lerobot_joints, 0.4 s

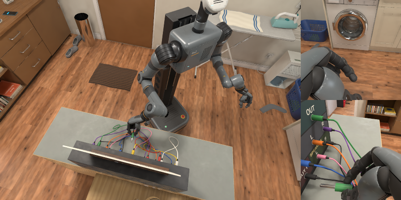R joints -25 14 18 129 -21 -105 130, 269 -554 127, 40 -33 -86, -78 -61 -13, 1, tips 17 34 124, 25 59 124, 6 45 64, -13 42 58. L joints -13 25 -26 126 -19 -81 115, 482 240 87, 48 -30 -82, -35 -93 14, 12, tips 17 -27 123, 25 -66 125, 6 -44 75, -13 -40 67. Torso joints 716. Base. Camera 594 -684 1076, -43 31 -85, 52 85 5
{"right_j1.pos": -25.0, "right_j2.pos": 13.5, "right_j3.pos": 17.8, "right_j4.pos": 129.2, "right_j5.pos": -20.7, "right_j6.pos": -105.2, "right_j7.pos": 129.6, "right_grip.pos": 1, "right_thumb_x.pos": 17.3, "right_thumb_y.pos": 34.1, "right_thumb_z.pos": 123.7, "right_index_x.pos": 24.6, "right_index_y.pos": 59.1, "right_index_z.pos": 124.5, "right_middle_x.pos": 5.6, "right_middle_y.pos": 45.0, "right_middle_z.pos": 64.4, "right_ring_x.pos": -13.4, "right_ring_y.pos": 41.9, "right_ring_z.pos": 58.1, "left_j1.pos": -12.5, "left_j2.pos": 25.2, "left_j3.pos": -26.4, "left_j4.pos": 125.6, "left_j5.pos": -19.2, "left_j6.pos": -80.5, "left_j7.pos": 114.6, "left_grip.pos": 12, "left_thumb_x.pos": 17.2, "left_thumb_y.pos": -26.6, "left_thumb_z.pos": 123.2, "left_index_x.pos": 25.2, "left_index_y.pos": -66.1, "left_index_z.pos": 124.6, "left_middle_x.pos": 5.6, "left_middle_y.pos": -43.8, "left_middle_z.pos": 74.6, "left_ring_x.pos": -13.1, "left_ring_y.pos": -40.2, "left_ring_z.pos": 66.8, "t1.pos": 716.2, "forward.pos": 0.0, "left.pos": 0.0, "turn_left.pos": 0.0}

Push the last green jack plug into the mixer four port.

{"right_j1.pos": -15.9, "right_j2.pos": 16.7, "right_j3.pos": 18.4, "right_j4.pos": 118.7, "right_j5.pos": -20.8, "right_j6.pos": -107.3, "right_j7.pos": 133.0, "right_grip.pos": 0, "right_thumb_x.pos": 18.8, "right_thumb_y.pos": 40.3, "right_thumb_z.pos": 122.4, "right_index_x.pos": 24.6, "right_index_y.pos": 52.8, "right_index_z.pos": 122.5, "right_middle_x.pos": 5.6, "right_middle_y.pos": 45.0, "right_middle_z.pos": 64.5, "right_ring_x.pos": -13.6, "right_ring_y.pos": 41.9, "right_ring_z.pos": 58.2, "left_j1.pos": -12.6, "left_j2.pos": 25.2, "left_j3.pos": -26.4, "left_j4.pos": 125.6, "left_j5.pos": -19.2, "left_j6.pos": -80.5, "left_j7.pos": 114.7, "left_grip.pos": 12, "left_thumb_x.pos": 16.7, "left_thumb_y.pos": -26.0, "left_thumb_z.pos": 123.1, "left_index_x.pos": 25.3, "left_index_y.pos": -66.0, "left_index_z.pos": 124.6, "left_middle_x.pos": 5.6, "left_middle_y.pos": -43.7, "left_middle_z.pos": 73.9, "left_ring_x.pos": -13.3, "left_ring_y.pos": -39.8, "left_ring_z.pos": 66.6, "t1.pos": 716.6, "forward.pos": 0.0, "left.pos": 0.0, "turn_left.pos": 0.0}
